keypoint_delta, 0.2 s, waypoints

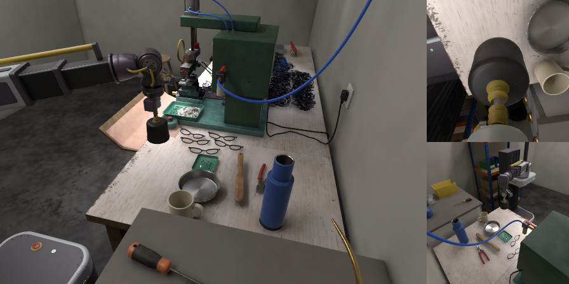R -173 441 770, 0 100 0, 97 0 -24, 0. Camera 700, 2 56 83, 100 -3 0

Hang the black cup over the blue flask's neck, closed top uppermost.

R580436460499499500499499500
